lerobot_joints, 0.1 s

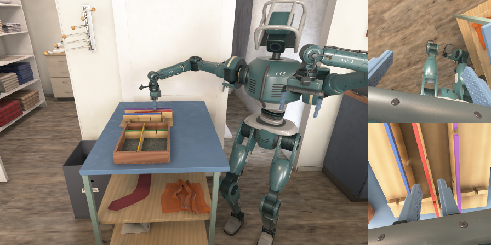R joints 84 107 -97 82 -86 78 21, 239 -673 90, 1 1 -100, -73 -69 -1, 26. L joints 132 54 -103 116 121 -98 62, 356 216 324, 0 0 -100, 0 -100 0, 110. Torso joints 398. Base. Camera 1282 389 650, -72 -56 -41, -62 79 1
{"right_j1.pos": 84.4, "right_j2.pos": 106.8, "right_j3.pos": -96.8, "right_j4.pos": 82.0, "right_j5.pos": -85.9, "right_j6.pos": 78.0, "right_j7.pos": 21.2, "right_grip.pos": 24, "left_j1.pos": 131.6, "left_j2.pos": 54.0, "left_j3.pos": -103.5, "left_j4.pos": 116.5, "left_j5.pos": 120.7, "left_j6.pos": -97.9, "left_j7.pos": 61.9, "left_grip.pos": 100, "t1.pos": 398.1, "forward.pos": 0.0, "left.pos": 0.0, "turn_left.pos": 0.0}

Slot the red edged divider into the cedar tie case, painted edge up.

{"right_j1.pos": 84.2, "right_j2.pos": 106.6, "right_j3.pos": -97.2, "right_j4.pos": 81.9, "right_j5.pos": -85.8, "right_j6.pos": 77.3, "right_j7.pos": 21.1, "right_grip.pos": 24, "left_j1.pos": 131.6, "left_j2.pos": 54.0, "left_j3.pos": -103.5, "left_j4.pos": 116.5, "left_j5.pos": 120.7, "left_j6.pos": -97.9, "left_j7.pos": 61.9, "left_grip.pos": 100, "t1.pos": 398.1, "forward.pos": 0.0, "left.pos": 0.0, "turn_left.pos": 0.0}
